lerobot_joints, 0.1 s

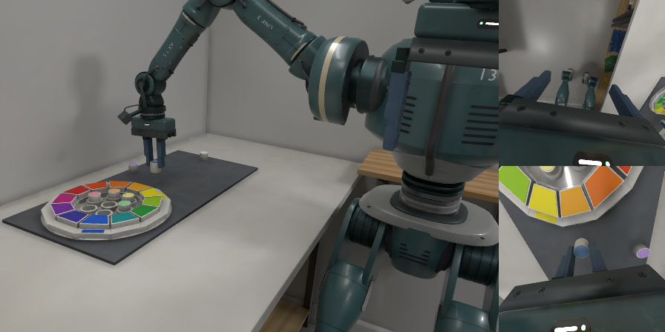R joints -13 129 -72 91 -1 40 95, 138 -658 864, 0 7 -100, 12 -99 -7, 27. L joints 122 16 -99 75 -60 98 -121, 478 51 1126, 0 0 -100, 0 -100 0, 110. Torso joints 352. Base. Camera 874 62 1215, -82 -48 -32, -52 85 7
{"right_j1.pos": -13.2, "right_j2.pos": 128.9, "right_j3.pos": -72.0, "right_j4.pos": 91.2, "right_j5.pos": -0.7, "right_j6.pos": 40.2, "right_j7.pos": 95.1, "right_grip.pos": 24, "left_j1.pos": 122.0, "left_j2.pos": 15.9, "left_j3.pos": -99.5, "left_j4.pos": 75.3, "left_j5.pos": -60.3, "left_j6.pos": 97.7, "left_j7.pos": -121.2, "left_grip.pos": 100, "t1.pos": 351.8, "forward.pos": 0.0, "left.pos": 0.0, "turn_left.pos": 0.0}

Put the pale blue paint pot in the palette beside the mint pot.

{"right_j1.pos": -22.0, "right_j2.pos": 129.8, "right_j3.pos": -59.6, "right_j4.pos": 88.3, "right_j5.pos": -1.2, "right_j6.pos": 43.4, "right_j7.pos": 103.3, "right_grip.pos": 0, "left_j1.pos": 122.0, "left_j2.pos": 15.9, "left_j3.pos": -99.4, "left_j4.pos": 75.2, "left_j5.pos": -60.3, "left_j6.pos": 97.7, "left_j7.pos": -121.3, "left_grip.pos": 100, "t1.pos": 351.3, "forward.pos": 0.0, "left.pos": 0.0, "turn_left.pos": 0.0}
